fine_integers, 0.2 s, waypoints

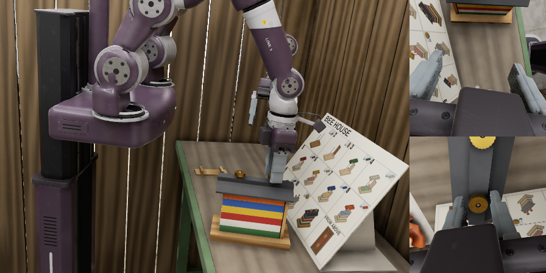R 437 -172 174, 0 1 -100, -23 97 0, 35. L 428 1 250, -7 -46 -88, -99 16 -1, 94. Base. Camera 321 -1108 555, -6 95 -31, 99 9 9
43665,-17227,17440,-3673,31172,82,3479,42763,127,24993,17761,-20875,4491,9364,0,0,0

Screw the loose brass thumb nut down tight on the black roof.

43703,-17268,17393,-3701,31173,93,3947,42769,120,24994,17766,-20878,4483,9400,-9,-5,-2
